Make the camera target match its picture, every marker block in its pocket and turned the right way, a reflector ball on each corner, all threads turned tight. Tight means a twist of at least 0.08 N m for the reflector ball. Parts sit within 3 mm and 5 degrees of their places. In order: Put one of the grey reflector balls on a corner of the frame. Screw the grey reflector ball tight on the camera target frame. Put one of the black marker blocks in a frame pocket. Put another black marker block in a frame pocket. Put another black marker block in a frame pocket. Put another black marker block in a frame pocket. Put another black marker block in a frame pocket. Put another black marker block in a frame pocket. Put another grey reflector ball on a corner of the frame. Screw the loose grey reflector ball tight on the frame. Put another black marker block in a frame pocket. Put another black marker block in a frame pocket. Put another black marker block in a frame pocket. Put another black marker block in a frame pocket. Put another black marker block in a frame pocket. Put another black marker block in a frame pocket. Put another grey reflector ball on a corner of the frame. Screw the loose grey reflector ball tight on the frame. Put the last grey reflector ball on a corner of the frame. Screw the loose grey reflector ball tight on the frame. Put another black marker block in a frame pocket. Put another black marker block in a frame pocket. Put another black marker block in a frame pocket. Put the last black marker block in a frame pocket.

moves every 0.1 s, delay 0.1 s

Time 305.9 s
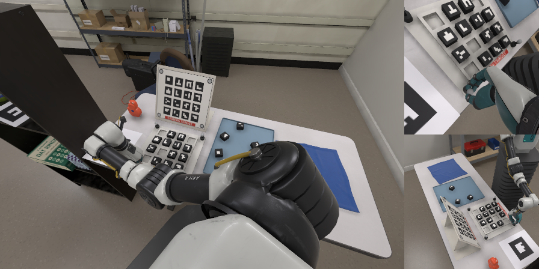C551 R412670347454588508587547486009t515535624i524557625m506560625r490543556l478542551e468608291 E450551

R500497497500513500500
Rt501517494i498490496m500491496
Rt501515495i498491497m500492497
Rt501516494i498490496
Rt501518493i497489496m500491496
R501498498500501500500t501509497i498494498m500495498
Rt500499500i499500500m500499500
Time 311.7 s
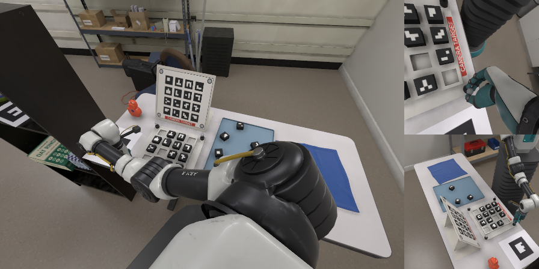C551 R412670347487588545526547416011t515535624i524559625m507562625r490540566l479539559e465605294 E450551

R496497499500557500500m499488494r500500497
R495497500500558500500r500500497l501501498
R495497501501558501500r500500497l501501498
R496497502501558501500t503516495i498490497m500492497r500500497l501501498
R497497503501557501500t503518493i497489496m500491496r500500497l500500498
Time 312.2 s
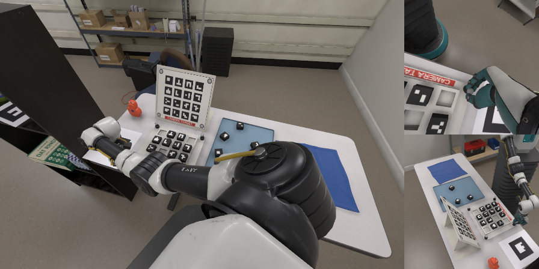C551 R412670347531588536443547432008t514536624i524558625m506560624r490540561l479540555e465602297 E450551

R497497504501557500500t504520492i497488496m500489496l500500498
R498498504501558500500t504523490i497486494m499488494r500501497l500500498
R499498504501558500500l500500498
R501497504501558500500i497487495m499489495l500501498
R502497504501558500500r499501499
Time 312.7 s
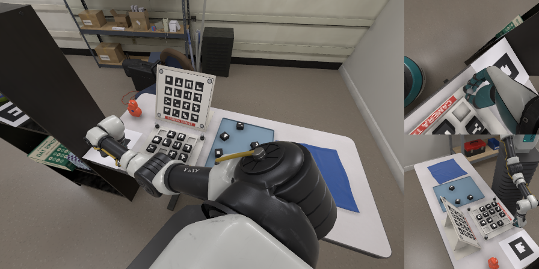C551 R411670347546588489414547519008t515536624i525557625m506559624r491541557l479540552e468605297 E450551

R502497504501558500500
R503497504501558500500
R504497503501558499500r500502499
R505497502501558499500
R505497501500558499500
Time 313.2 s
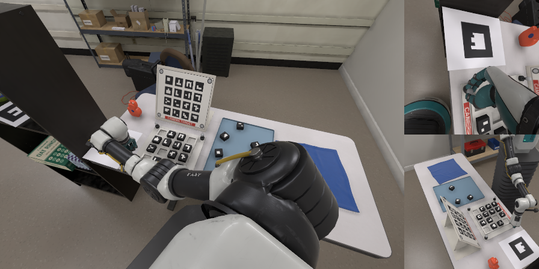C551 R411670347520588457461547579008t515536624i524558626m506559625r490542556l479541551e470609294 E450551

R505497500500558499500
R505497500500558499500
R505497498500558499500
R505497497500558499500
R505497497500558499500
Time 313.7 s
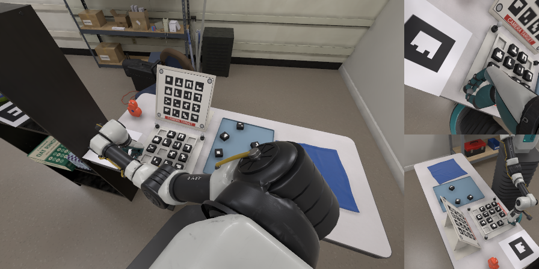C551 R412670347471588463553547570008t515536624i524558626m506559625r490543556l479541551e471611291 E450551

R504497496500558499500t503520492i497488495m500491495l500501500
R503497495500557499500t504522491i497487495m500490495
R502497495499555499500t504523491m500489495
R502497495499552500500t503516494i498490496m500492497
R501497496500540500500m500493497
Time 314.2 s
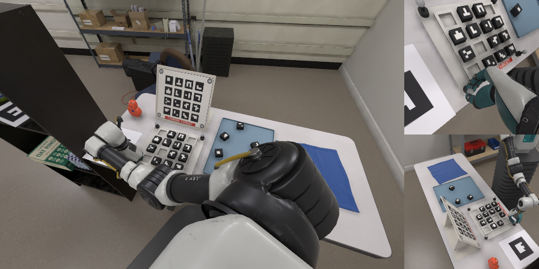C551 R412670347453588502588547496008t514535624i524558625m506560625r490543556l478542551e468609290 E450551

R501497496500526500500t503517494m500492496
R501497497500513500500t503516494
hold
Rt504519493i497489496
Rt503517494i498490496
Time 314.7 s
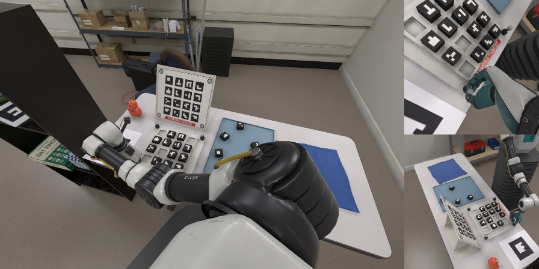C551 R412670347455588513585547476009t515535624i524558625m506560625r490543556l478542551e468608290 E450551

hold
R501497498500501500500t502509497i499495498m500496498
Rt499500500i499500500m500500501
R500497499500502500500t500498500i499502500m500502500
Rt500496500i500504500m500504500
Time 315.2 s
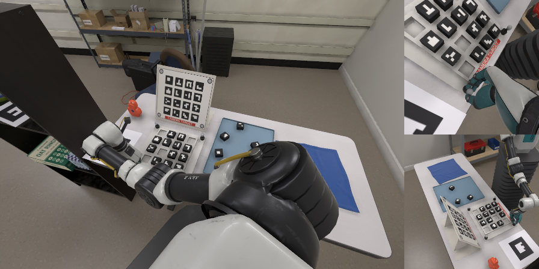C551 R412670347455588513585547475011t514534624i524559626m506561625r490543556l478542551e468608291 E450551

R500497499500496500500t500494500i500508500m500507500r500499502l500499501
R501497499500488500500t500494500i500508500m500507500r500500504l501498505
R501498500500476500500i500505500m500503500r500499503l500499503
R501499502500462500500i500501500r500498506l501498506
R500499503500451500500r500498505
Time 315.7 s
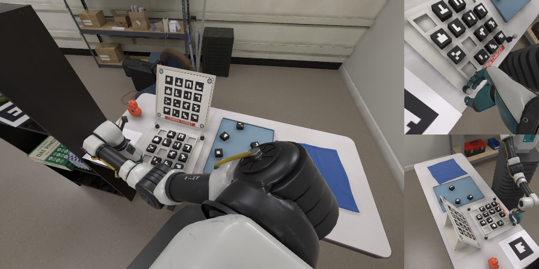C551 R412670347453588499588547501026t514527624i524568626m506568625r490542560l478540555e468609291 E450551

R499498503500445500500r500500504
R498498503500443500500r500500502l500500502
R498498502500443500500r500500502
R498498502501442501500l500500501
R497498501501442501500
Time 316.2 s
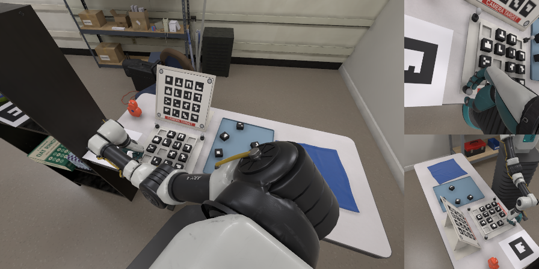C551 R412670347470588463557547568026t514527624i524567626m506567625r490541565l479539559e470610291 E450551

R496498500500441500500
R496498499500442500500
R496498498500442500500
R496498498501442501500
R496498497500443501500
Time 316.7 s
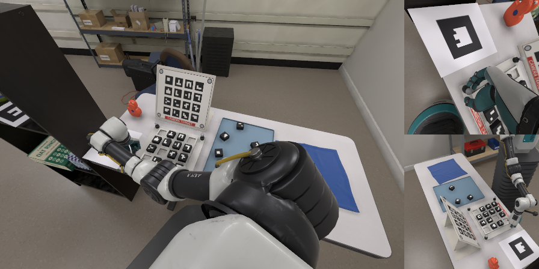C551 R412669347515588455473548584026t514527624i524567626m506567625r490541566l479539559e470609294 E450551

R497499496500446500500
R498498496500454500500
R499498497500467501500
R500498498500481501500
R500498499501492500500
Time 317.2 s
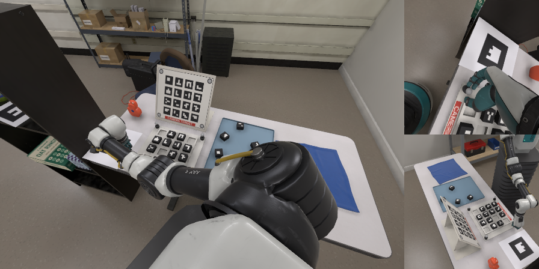C551 R411670347542588478421547540026t514527624i524567626m506567625r490541566l479539559e468606296 E450551

hold
R500498498500500500500
hold
hold
R500501499t501504500i500494500m500496500
R500502498
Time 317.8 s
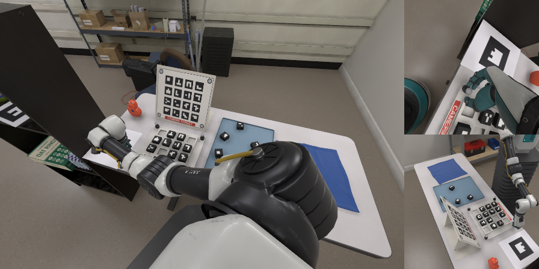C551 R411669347542588479421547538025t514527624i524567626m506567625r490541566l479539559e468606296 E450551

R500501498i500494500m500495500
Rt500503500i500494500m500495500
Rt500503500i500494500m500495500
R501499499t500503500i499498499m500495500
R501499499500507500500t500504500i499500499m500495500
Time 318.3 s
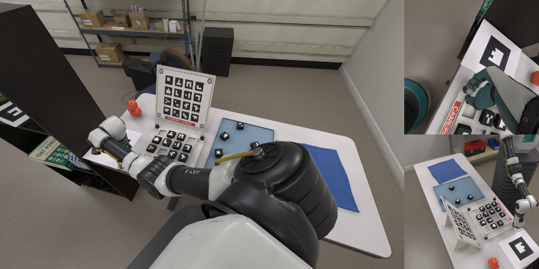C551 R411671347542588479421547539012t515532624i525559626m506559625r490541566l479539559e468606296 E450551

R502498500500516500500t500504499i499495498m500498499
R503498501500531500500t501513496i498489497m500495497r500500498l500500498
R504499501501545500500t502517494i498487497m500492496r500500497l501500497
R504499501501554500500
R504498501500557499500t503517494i497487496m499491496r500500497l501501497
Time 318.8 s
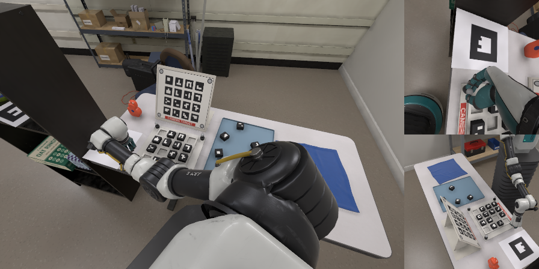C551 R412671347527588462447547571009t514534624i524558626m507558625r490541563l479539557e470608295 E450551

R505498500500559499500t504516494i497489495m499492496r500500497
R505498499500559500500l500500498
R505498498500559500500i497489496r500500497l500500498
R505498497500558500500
R504498496500554499500t505517495r500501497l500501498
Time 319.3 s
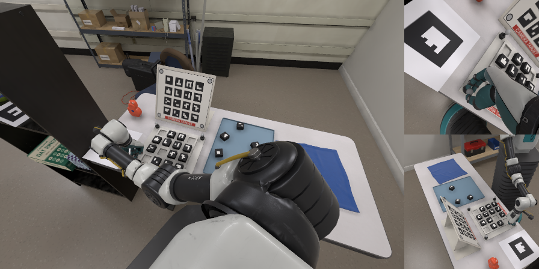C551 R412671347478588458540547579009t514534624i524557626m506558625r490541559l479540554e471611291 E450551

R503498496500549499500
R502498496500541500500t505518494i498488496l500501498
R502498496500535500500t505517494i498489496r499501498
R501498497499532500500l500501499
R501498497499532500500r499501499
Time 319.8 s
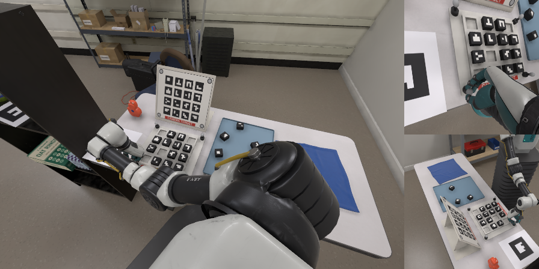C551 R412671347457588480580547538009t514534624i525557626m506557625r490542557l479541551e470611290 E450551

R500498497500532500500t506518494i497489496r500501499
R500498496500532500500t507521492i497488495m499491496
R500498496500530500500t508523491i497487494m499490495
R500498497500528500500t509524490i496486494
R500498497500522500500m500490495
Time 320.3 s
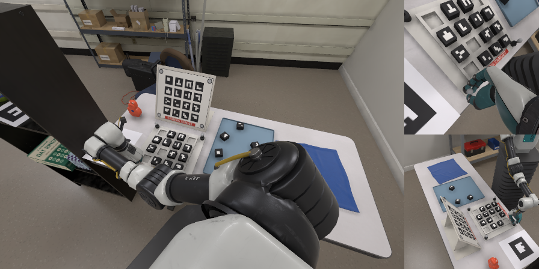C551 R412671347453588507587547488006t511535623i525556626m505557624r490543556l478542551e468609290 E450551

R501498498500515500500t511522491
R501498498
R501498498500503500500
hold
Rt513523491i496485494
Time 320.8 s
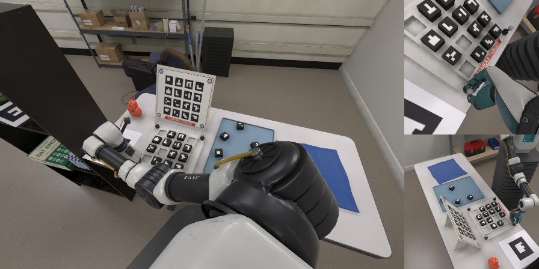C551 R412671347455588513585547476006t510536623i524556626m506557624r490543556l478542551e468608291 E450551

hold
Rt507512497i498492497m500495498
R501497499t499500500i500500499m500499500
Rt500498500i500502500m500502500
Rt500496500i500504500m500504500
R500494499t502490500i501514500m500511500r500499502l500499501
R500490499t504488500i499514499m500514500r500498506l500499503
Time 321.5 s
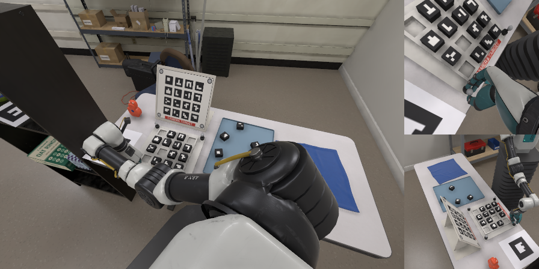C551 R412670347455588513585547476017t510530623i525562626m506562625r490542556l478542551e468608291 E450551

R500483498t504493500i499510499m501509500r500498506l500499503
R500476498t503498501i499503500m501503501r500498504l501498505
R500474498i499499501r500500504l500500503
R500479499i500499500r500500504l500500503
R500487500t501500500m500499500l500500502
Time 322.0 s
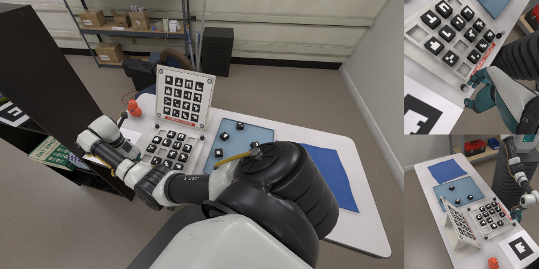C551 R412661347455588513585547476033t514523624i524571626m507571626r490540563l478540556e467608290 E450551

Rr500500502
hold
Rl501500501
R500498498
hold
Rt500496501i499505502m499496498
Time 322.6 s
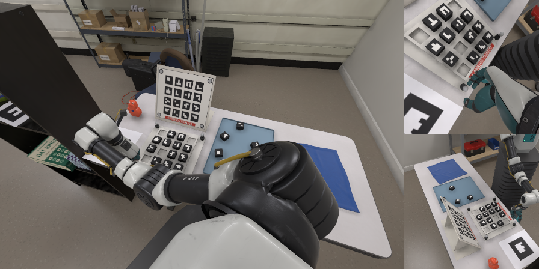C551 R412659347455588513585547476032t515523624i524571625m506570626r490540566l479540559e467608290 E450551

Rt500486502i497517502m499483486
Rt500474501i496528501m499476469
Rt500471498i493526498m500478456
Rt501477497i494518496
Rl500499501
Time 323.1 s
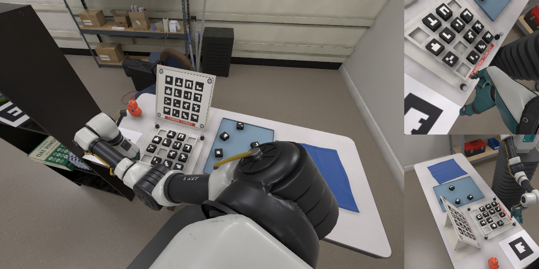C551 R412659347455588513585547476064t515493624i517601625m506543582r490540566l479540559e467608290 E450551

Rm501499494
Rm500501496
R501498499500499500500t499505501i499494500
R503498500499496500500t499516501i499488500m500501498
R508499501499490499500t500516501
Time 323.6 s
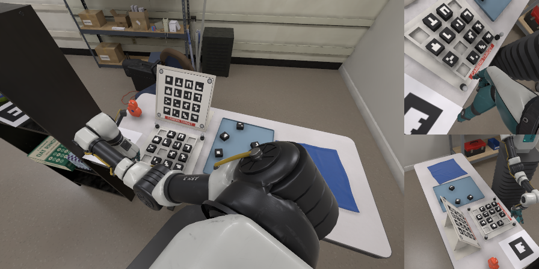C551 R412659347455588512585547477065t515491624i515598626m506543575r490540566l479539560e467608290 E450551

R515499503499481498500t500513500
R522499504499471497500t500511500i500492499
R527499505499463497500t500506500i500494500
R531500505499458496500t501517499i501483500m500500497r500500498l500501498
R532499506500455495500t500504500i500495500m500500499r499500500l500501500
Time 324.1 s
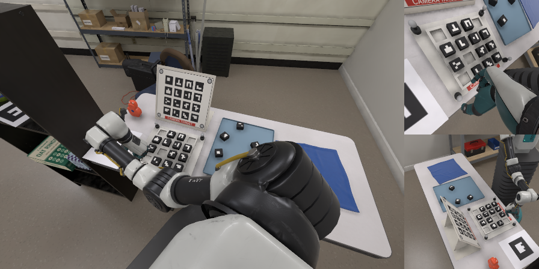C551 R422660348458590491589543515039t515510624i515584625m506544574r490540566l479539560e472613290 E450551

R531499506501455495500t501516498i502484498m500500498r500500498l500501498
R531500505501455495500t500494500i500505500m500500502r500500501l500500501
R532500504502454495500
R532499504503453495500i499510501
R532499503503453496500
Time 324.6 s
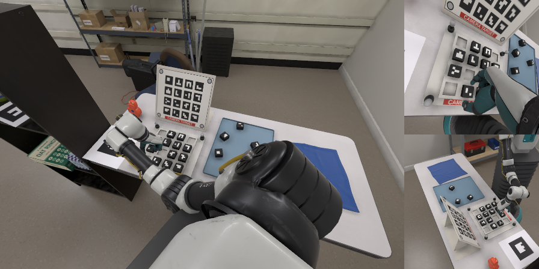C551 R439660351483593468555536575033t516514624i516580625m506543574r490540566l478539559e483621287 E450551

R532500503504452497500
R533500503504452497500
R534500502505451498500
R535499501505450499500
R536499501506450500500
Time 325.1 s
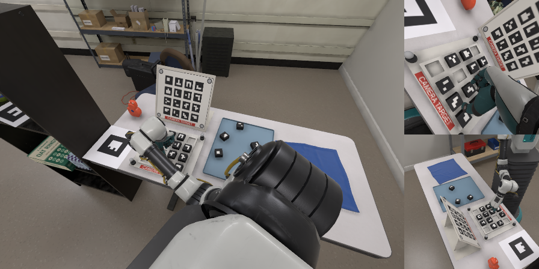C551 R456661353514595474481529594036t515512624i515582625m506544574r490540566l478539559e501629284 E450551

R537499502506449501500
R537500502505449501500
R538500502505449502500
R536500501504452503500
R534500501503456504500
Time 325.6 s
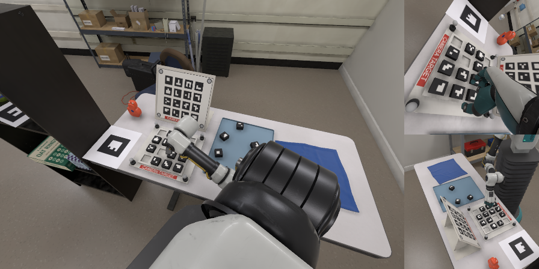C551 R475661356524597502415520548036t515512624i515582625m506544574r490540566l478539559e536630290 E450551

R531500501501458504500
R531500502501459504500
R530500502500460504500
R530500503500461504500
R530500505499462504500
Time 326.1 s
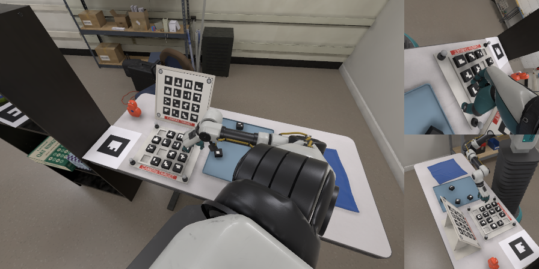C551 R490662356510598518403514479036t515512624i515582625m506544574r490540566l478539559e572600312 E450551

R529499506499464504500
R529499506499465504500
R530499506499463504500
R532499506498459504500
R533499506497456503500
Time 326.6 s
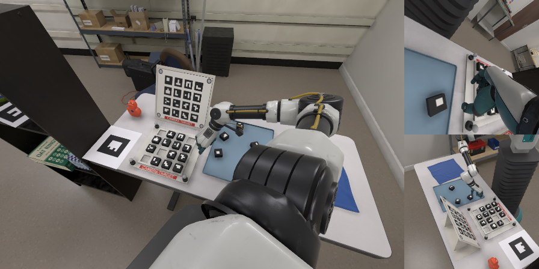C551 R504663358491598518435508424036t515512624i515582625m506544574r490540566l478539559e576574326 E450551

R534499506496456503500
R532500506496459502500
R526504505496466501500
R518511503497477500500
R510516501498487499500
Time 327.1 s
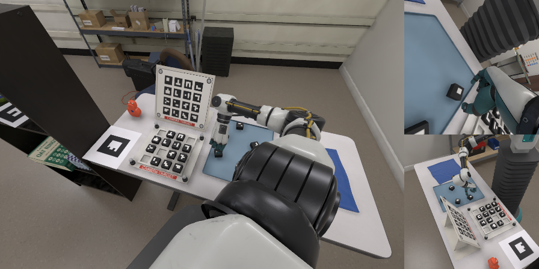C551 R519665361478598501499500400036t515512624i515582625m506544574r490540566l478539559e568591324 E450551

R504516500
R501512500
R500506499501500499500
R500501499
hold
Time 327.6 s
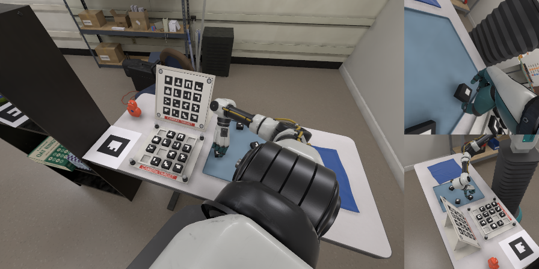C551 R520670361479598499505500400036t515512624i515582625m506544574r490540566l478539559e564597322 E450551

hold
hold
hold
R498498499
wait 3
R499507499t500507500i500495500
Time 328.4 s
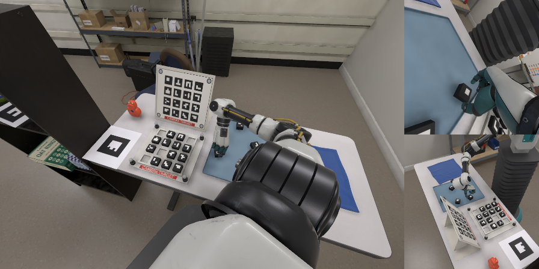C551 R520670361479598499504500400036t515512624i515582625m506544574r490540566l478539559e564598322 E450551

R499514498
R499514498i500495500
R499507499t500504500i500495500
R499502500i500495500
Rt500503500i500495500
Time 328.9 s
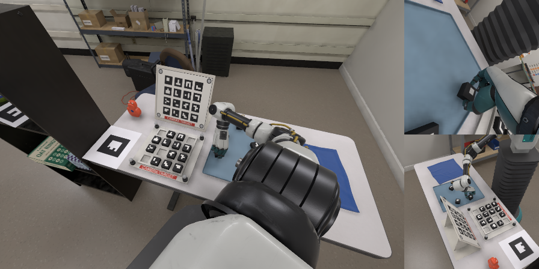C551 R520675361479598499504500400025t516519624i515575625m506544574r490540566l478539559e561602320 E450551

Rt500503500i500495500
Rt499500500i500499500
Rt500505499i501493498m500500499r500500499
R500497499t500513498i501487497m500500497r500500497l501500497
R500489499t502519496i502482495
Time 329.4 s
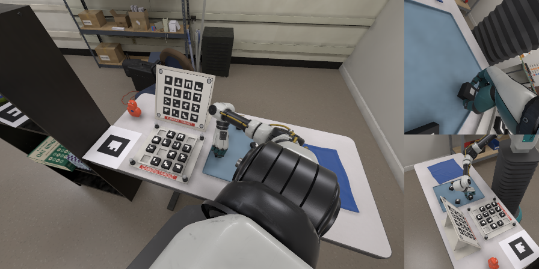C551 R520675361479598499504500400022t515520624i516571625m506544573r490540565l478539559e561602320 E450551

R499480499m500500497r500500497
R499469500t502519496i502482496m500500497r500500497l501500498
R498464500500502500500m500500497l501501498
R491468503499507500500m500500497r500500497l500500498
R481478506499513500500m500500497r500500497l500500498
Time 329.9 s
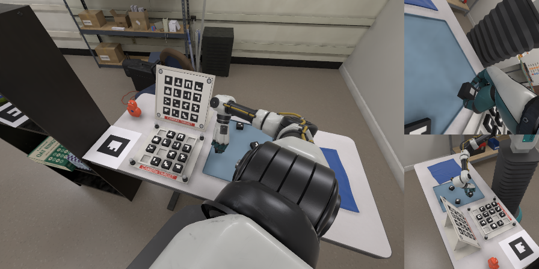C551 R519664361479598500502501400021t516521624i515571625m506544569r490540561l479540555e567593323 E450551

R467488512500522500500
R456495516500530500500m500500497r500501497l500501498
R446498520500536500500
R442499522500539500500m500500497l500501498
R440499522501541500500
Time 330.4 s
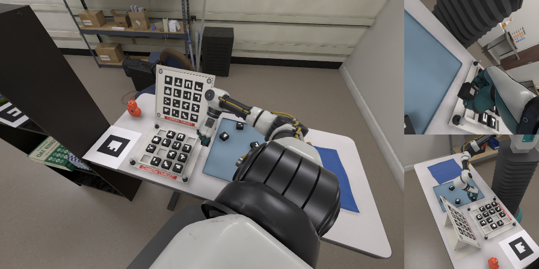C551 R500660369482598508458500409021t516521624i515571625m506544565r490541557l479541552e562595325 E450551

R440499522501541501500m500501498r499501499l500501499
R440498522501541501500
R440498523501541500500
R440499523501541500500r500502499
R440499523501541500500
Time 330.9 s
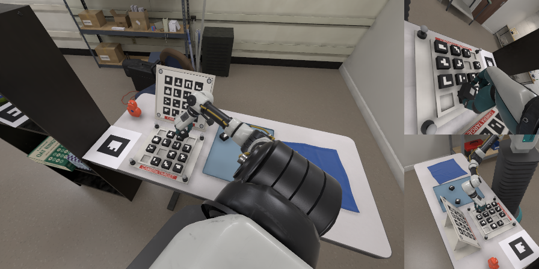C551 R468660382493598518406500465021t516521624i515571625m506545563r490542556l478542551e540612321 E450551

R442499522502540500500
R444499521502538500500
R452502518502532500500
R462506514501526500500
R475515508501517499500
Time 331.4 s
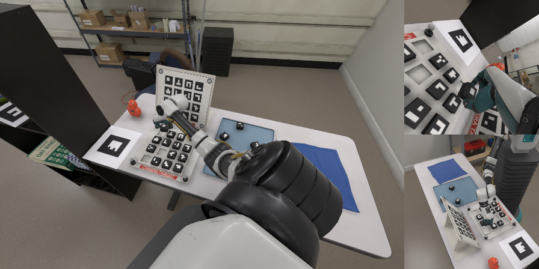C551 R444661393504598519403500523021t516521624i515571625m506545563r490543556l478542551e510618314 E450551

R487520504502510499500
R495521501
R499516499
R500509498
hold
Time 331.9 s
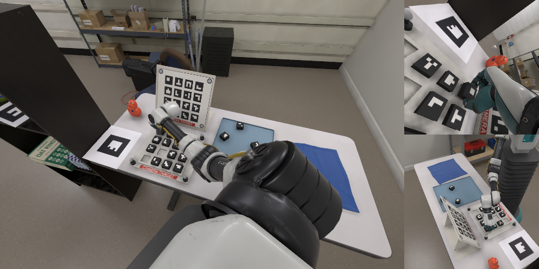C551 R440670394507598519405500532021t516521624i515571625m506545563r490543556l478542551e503618312 E450551

hold
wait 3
R501498499t500519495
hold
hold
hold
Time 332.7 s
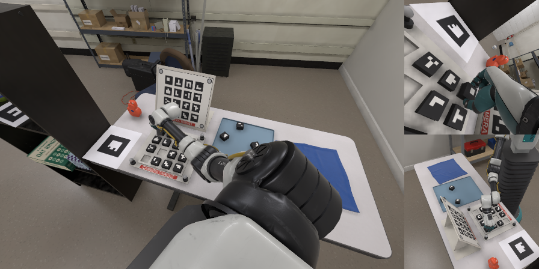C551 R440670394507598520405500531021t515522624i515571625m506545563r490543556l478542551e504618312 E450551

hold
R500500499
R500502500
R499504499
R500504499
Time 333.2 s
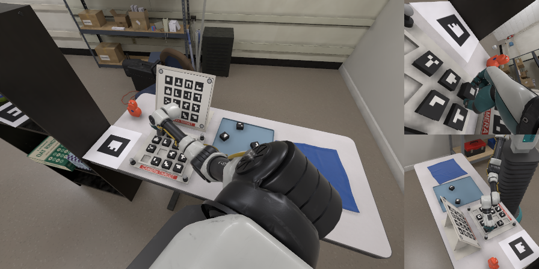C551 R440672394507598520405500531021t515522624i515571625m506545563r490543556l478542551e503618312 E450551

R500504499
R501504499
Rt502518496
hold
hold
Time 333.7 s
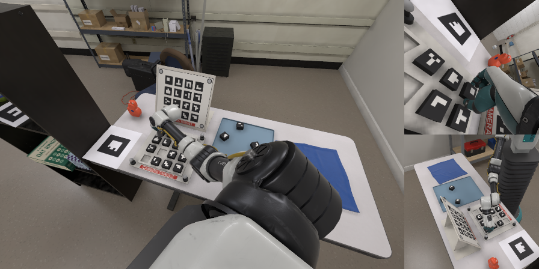C551 R440674395507598520405500531021t515522624i515571625m506545563r490543556l478542551e503618312 E450551

R500499499t501510498i502489498
Rt500501500i500499500
Rt500498500i500502500
R500497498t500496500i500504500
R500489498t500492500i500510500m500499502r500499502l500499501
R502480499500499500500t500491500i500510500m500499506r500498504l501498503
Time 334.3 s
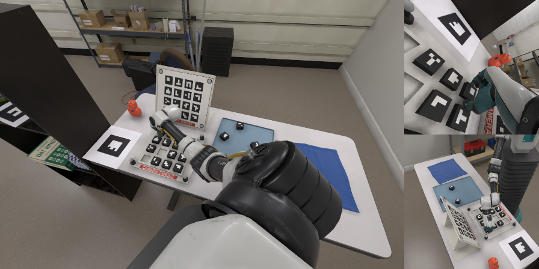C551 R440673394507598520405500531028t515517624i515576626m506544563r490543556l478541551e503618312 E450551

R510473498500496499500t500494500i500507500m500499508r500497505l501498506
R521472496499492498500i500502500m500499507r500499506l500500504
R537480494497486497500m500500506l500500502
R551489493496480496500i500499500r500500502l500500502
R564496491495474494500r500500502
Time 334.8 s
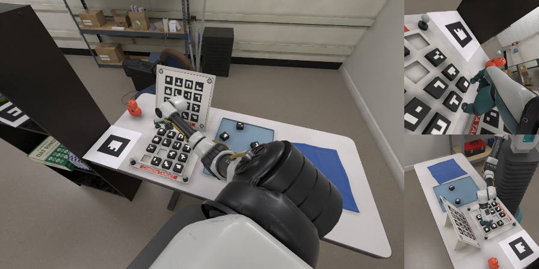C551 R454663393507598519401504514037t515511624i515582626m506543573r490541563l478540557e518618316 E450551

R570498490495470494500r500500502
R573498489494469494500r500500502l500500502
R574498488493468494500r500500502
R573498488493468494500l501500501
R573498488493467493500
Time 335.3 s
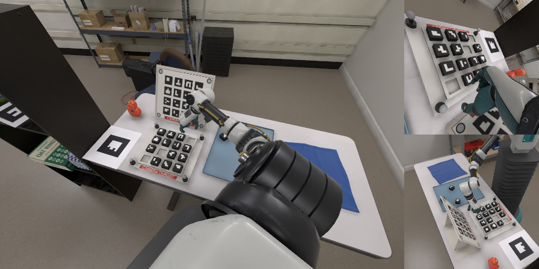C551 R485663388509599515407513467037t515511624i515582626m506543574r490541566l478540559e541609323 E450551

R574498488492467493500
R572498487492468493500
R572498487492467494500
R572499486492466494500
R572498485491466494500
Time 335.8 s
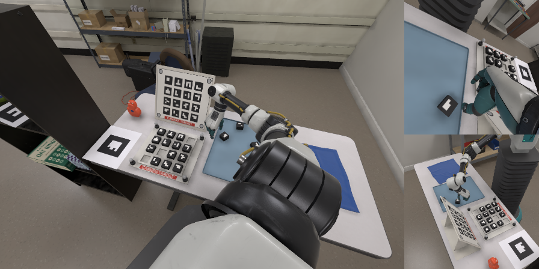C551 R521663382513599509441515421037t515511624i515582626m506543574r490541566l479540559e556597328 E450551

R571498485492466493500
R571498485492465493500
R569498484492465494500
R563499484492468495500
R554500486494473496500
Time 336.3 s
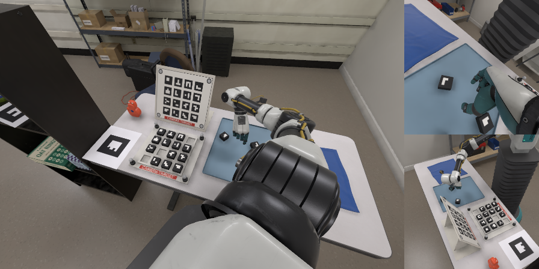C551 R556663375518598506497506400037t515511624i515582626m506543574r490541566l479540559e565591326 E450551

R539507490495480497500
R524513493497487498500
R510516495
R503513498500498499500
R499507499
